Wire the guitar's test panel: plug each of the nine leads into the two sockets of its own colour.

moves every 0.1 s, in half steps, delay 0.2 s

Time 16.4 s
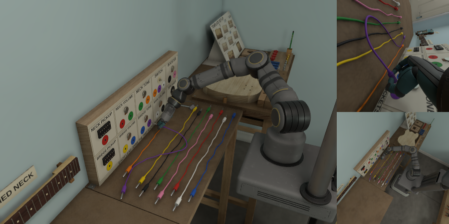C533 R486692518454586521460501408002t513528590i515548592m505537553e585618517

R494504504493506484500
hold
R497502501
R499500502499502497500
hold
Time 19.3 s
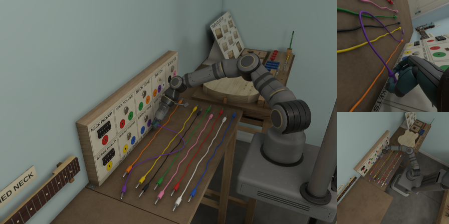C533 R481692521461590519456500410002t515528590i515548592m505537553e577620515

R486498507504496512500
R486498507504496512500
R486498507
R484498509502498505500
R484498509
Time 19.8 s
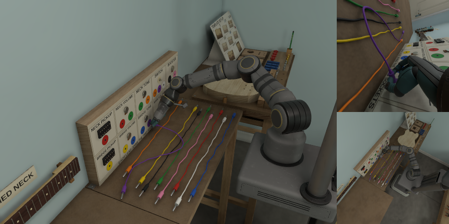C533 R479692522454587520459500409002t516528590i515548592m505537553e578623516

R481498510
R482498508
R482498508
R482498508
R481498510
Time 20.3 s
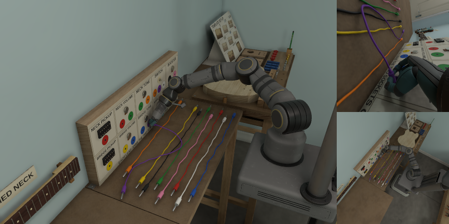C533 R476692523454586520460500408002t516528590i515548592m505537553e575624515

hold
hold
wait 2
R492498503t500518490i504482487
R500498500t500505498i501494497
R500496500t500499500i500501500
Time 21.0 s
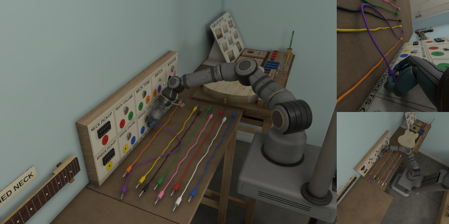C533 R476692523454586520461500408002t518528589i516548592m505537553e575625515

R500496500t500499500
R503492499t500498500i500502500
R506484496t500498500i500502500
R511472494t498494500i499508499m500500502
R516464493t497488501i498513499m500500505
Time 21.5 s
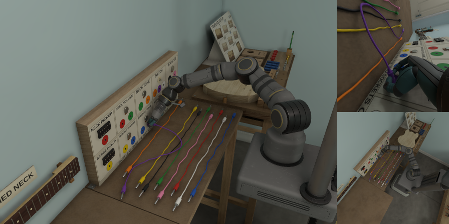C533 R476691523453586520460500408006t518525590i516550593m505537553e576623515

R519460490t496489500i498513499m500498506
R520462487497504497500t497494500m500499506
R516468483491510494500m500500505
R510476476487516490500
R501484464479522487500
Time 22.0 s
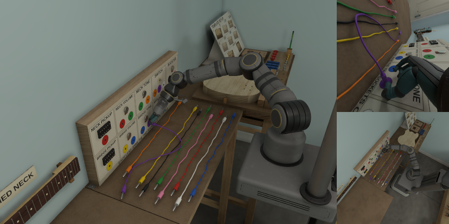C533 R479684521454587520459500409023t514514590i514564592m505536559e580617515

R494490450474528485500m500500501
R486496432471530482500m500500501
R481500419469532481500
R474502408469534481500
R472502403469534481500
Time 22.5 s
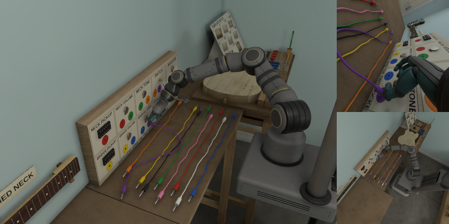C533 R479682512466593513443491418024t514514590i513565592m505537562e578611512

R469500399469534481500
R467498399469534481500
R463496397469534481500
R463494397469534481500
R463494397469534481500
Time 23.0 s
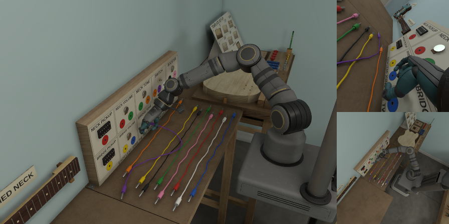C533 R473682491480598498424484437024t514514590i513565592m505537562e570606505

R465494398469534481500
R466496401469534481500
R468498401469534481500
R469502406471536482500
R472506409470536484500
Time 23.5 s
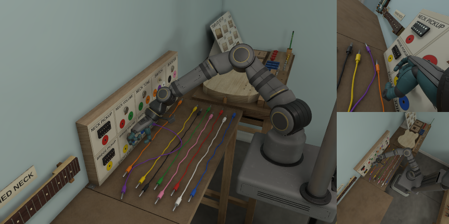C533 R467682470491598480409484461024t514514590i513565592m505537562e561603496

R474510414470536484500
R477516422470536484500
R479520434470536484500
R481524445472536484500
R482526458473532487500
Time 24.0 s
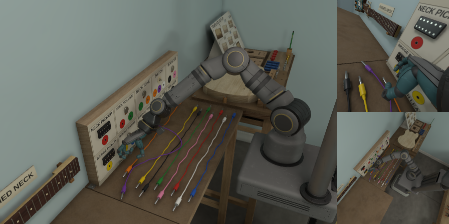C533 R461683451495592461401490488024t514514590i513565592m505537562e554603487

R484528470477528489500
R485530479482520491500
R485530483490514494500
R489522489
hold
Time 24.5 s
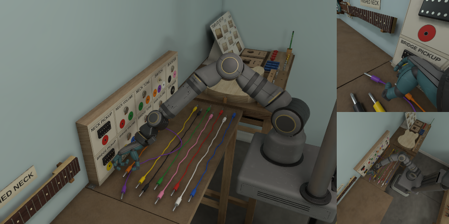C533 R457689443494585447400499509024t514514590i513565592m505537562e549607484

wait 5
R501498503
hold
hold
R500512485t500504500i500495500
R499526470498498499500
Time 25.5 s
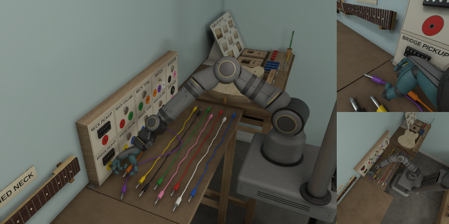C533 R456691442494584446401500511024t514514590i513565592m505537562e548608483

R498540456498496499500t500504500i500495500
R498546456i500495500
R498542467499496502500i500495500
R500534478t501502500i501495500
R499520491t501503500i501495500
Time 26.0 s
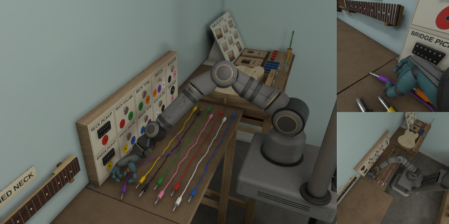C533 R456697436495584446400500510016t514519590i514558592m505537562e544614482

Rt501504500i501495500
Rt500504500i500495500
Rt500504500i500495500
Rt500503500i500495500
Rt500503500i501495500
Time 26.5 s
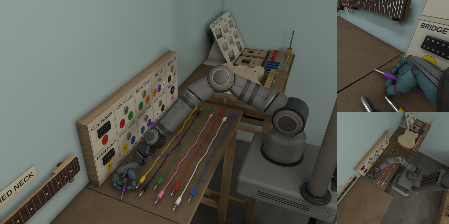C533 R456701434495584445400500509008t515523590i515551592m505537562e543617482

Rt500499500i500498500
Rt500505497i501494496m500500499
Rt501512494i502489492m500500497
Rt502517492i503486490
Rt502515493m500500497
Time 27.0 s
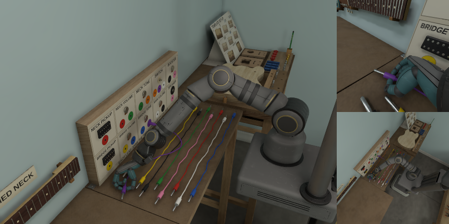C533 R456701434495584445400500509004t514525590i515547591m505537562e543617482

Rt502517491i501485490m500500497
hold
Rm500500497
hold
hold
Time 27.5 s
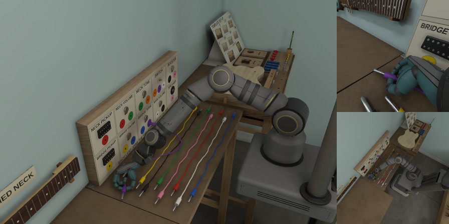C533 R456701434495584445400500509003t514526590i516547591m505537558e543617482

R501476503i503484490m500500498
R503452503500502500500
R507440509499512502500
R512440518499522502500t503516491m500501498
R521442534497534503500
R531442551497542503500
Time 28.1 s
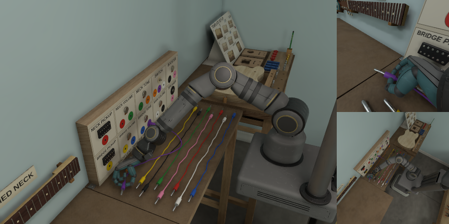C533 R456696434494584446401499510003t514527590i515547592m505537554e545612481

R545444572497548503500
R554448586499550504500
R560452599499550504500
R563456607499550504500e577444522
R566460610497550501500e577446513
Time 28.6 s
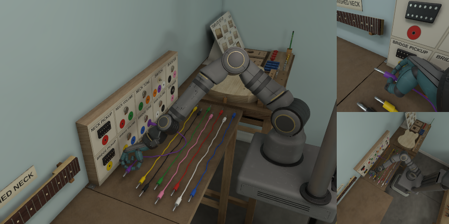C533 R463683447474582449409497541003t515527590i515547592m505538553e558596485

R566466610498550499500
R566470606496550499500
R563474602498550499500
R561476600499550497500
R560478599499550497500
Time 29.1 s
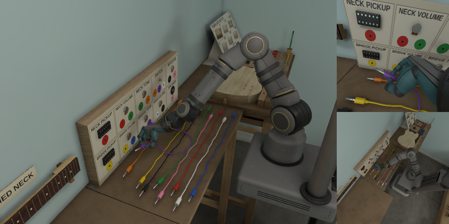C533 R475675469457581460429498570003t515527590i515547592m505538553e573586485

R558480598498550495500
R556480598498550495500
R555482599498550495500
R554480603498550495500e527482470
R556480608498550495500e524486477
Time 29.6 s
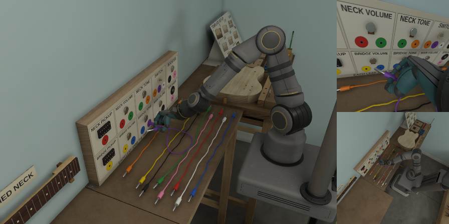C533 R487671489448582475458500591003t515527590i515547592m505538553e581579477

R556478613498550495500e521490485
R555478617498550495500
R553476620496550494500
R551476621494550493500
R545476619495550491500
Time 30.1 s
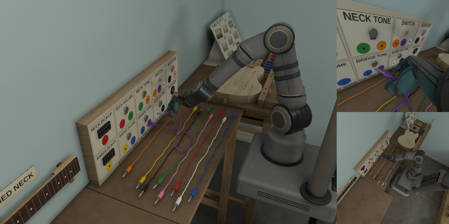C533 R497667510445583491488503599003t515527590i515547592m505538553e584577474

R534480610495550491500
R521482599492550493500
R502486581492546493500
R486490563492542493500
R471496546494534493500
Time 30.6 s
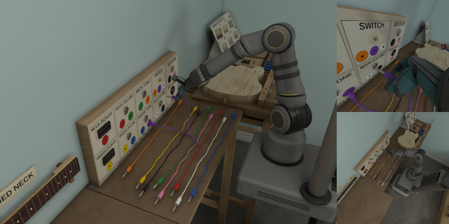C533 R505663535449586508526507596003t515527590i515547592m505538553e584579480

R463498533495524496500
R470500520499514497500
hold
hold
hold
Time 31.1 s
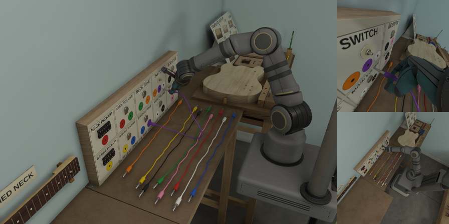C533 R501662543454588514544509589003t515527590i515547592m505538553e578584487

hold
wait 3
R495498502
R488498502
R486498503
R485500505
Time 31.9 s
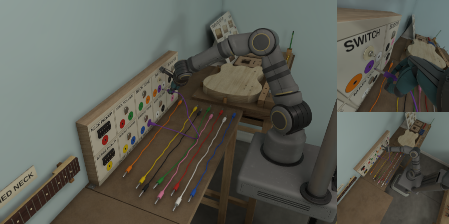C533 R500662544455588515545508589003t515527590i515547592m505538553e577585487

R487500506
R487500506
R489500506
R489498506
hold
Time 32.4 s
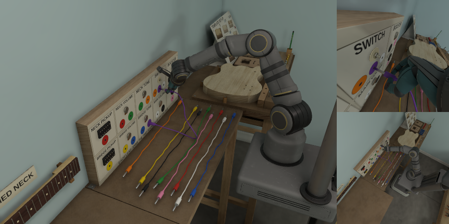C533 R497662545455588515545508589003t515527590i515547592m505538553e575587489

hold
R499500502
hold
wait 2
Rt501519489i504482486
R497500503t502523486i505479482
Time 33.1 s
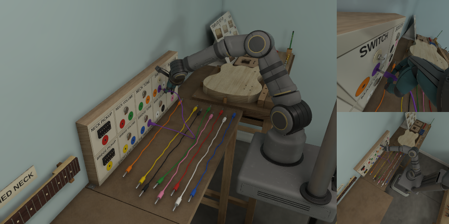C533 R496662545455588515545508589003t515527590i515547592m505538553e574588489

R491500505t503523485i506478481
R489502506t503525484i506477480
R487504506
R487504506
R486502507
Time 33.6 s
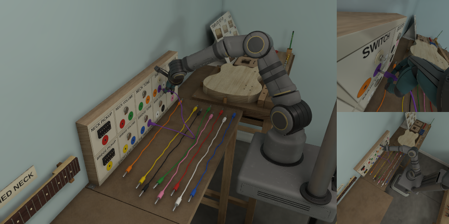C533 R494662546455588515545508589003t514527590i515547592m505538553e573589490

R484502509
R481502510
R482502508
R482502508
R477504510
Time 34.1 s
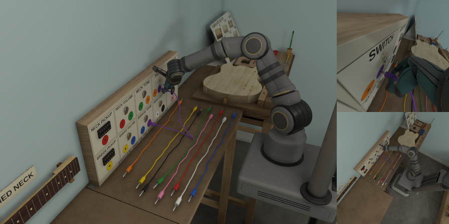C533 R493662547455588515545508589002t513527590i515547592m505538553e572590491

R477504510
R474504511
R477502510
R473504513
R471504512
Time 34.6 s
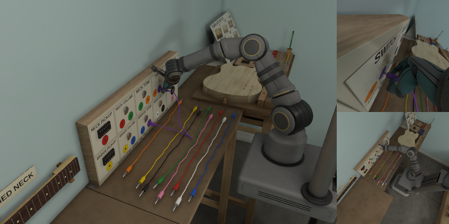C533 R491662548455588515546508588002t510528589i515547592m505538553e570592492

R477506510
R484504507
hold
hold
hold
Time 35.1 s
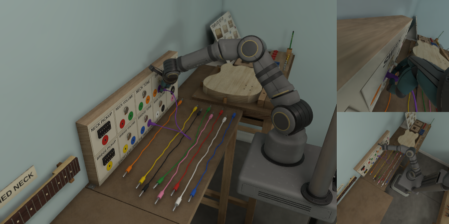C533 R489662549455588515546508589002t511528589i515547592m505538553e569593493

R482504508
R479504509
R478504511
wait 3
R490504504t506518490i504481487
R497504501t502507497i501492496
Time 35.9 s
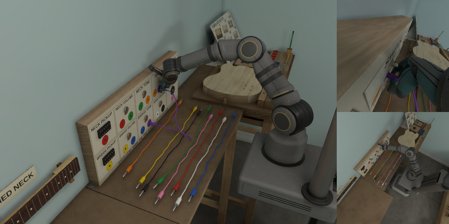C533 R489662549455588515546508588002t510528589i515547592m505538553e568594493

R500504500t500499500i500500501
R500504500t500498500i500501500
R502498501t500497500i500501500
R504488500t500497500i500501499
R512474498t500494501i499506499m500500501
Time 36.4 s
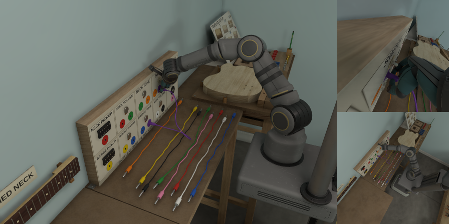C533 R489662549455588515545508589005t509526589i515549593m505538553e569593492

R517464496t502489501i499514498m500499505
R524460494t502489501i498515499m500498506
R526462493501496496500t503493501i499510500m500499506
R527470496504490491500t502498500m500500505
R529480497508482486500t502500500
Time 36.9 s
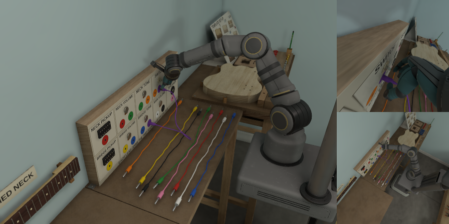C533 R492656548455588515545508589024t511514590i513564591m505536558e573589490

R539494500513474479500m500500503
R548504504514468475500
R559516508516466472500m500500501
R565526511516464472500
R564532513516464470500
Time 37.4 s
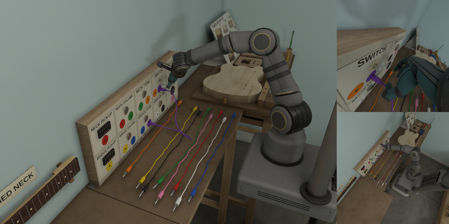C533 R501655548465592515529495596024t513514590i513565592m505536562e579584486

R560538511516462470500
R556542511516462470500
R551544512514462469500
R545544511514462469500e514500508
R540544512514464471500
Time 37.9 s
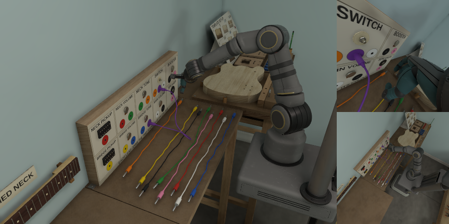C533 R512661550479596518503482598024t513514590i513565592m505536562e583581484

R536542512512462470500
R534540511512462470500
R533538513513462468500
R532536513513462468500
R532534513513462468500
